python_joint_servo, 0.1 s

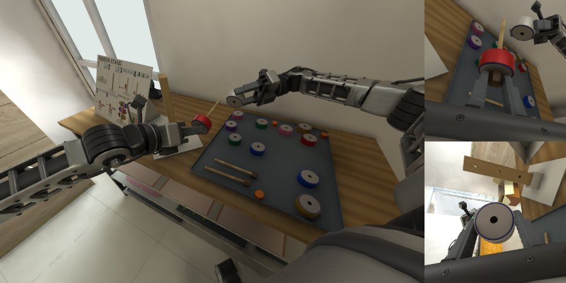R joints 89 69 -96 75 -9 73 -30, 495 -283 209, 16 97 -20, 41 -25 -88, 56. L joints 66 28 -74 115 -131 36 57, 433 -113 169, 36 -87 -35, -72 -49 49, 22. Torso joints 335. Base. Head -23 42. Camera 117 -32 415, 69 -29 -67, -39 -92 0
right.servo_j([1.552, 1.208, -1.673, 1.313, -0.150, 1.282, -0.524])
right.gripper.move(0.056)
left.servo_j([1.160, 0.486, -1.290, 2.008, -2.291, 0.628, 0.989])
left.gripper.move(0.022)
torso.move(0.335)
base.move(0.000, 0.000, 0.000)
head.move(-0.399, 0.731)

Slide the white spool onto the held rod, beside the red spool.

right.servo_j([1.484, 1.069, -1.654, 1.119, -0.030, 1.351, -0.474])
right.gripper.move(0.046)
left.servo_j([1.160, 0.486, -1.290, 2.008, -2.290, 0.626, 0.988])
left.gripper.move(0.000)
